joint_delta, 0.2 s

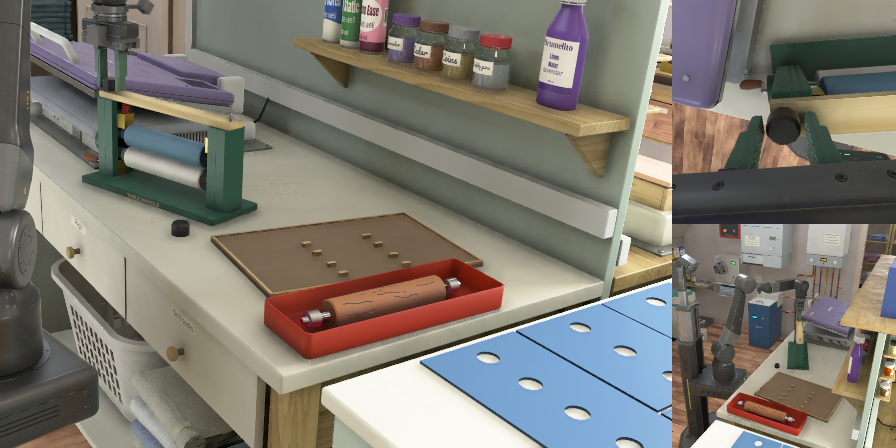R joints -45 28 60 0 92 -146, 472 322 199, 0 0 -100, 19 -98 0, 39. Torso joints 354. Camera -444 -1162 570, 69 64 -35, 70 -71 7

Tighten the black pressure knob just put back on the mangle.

R500501499500501435500
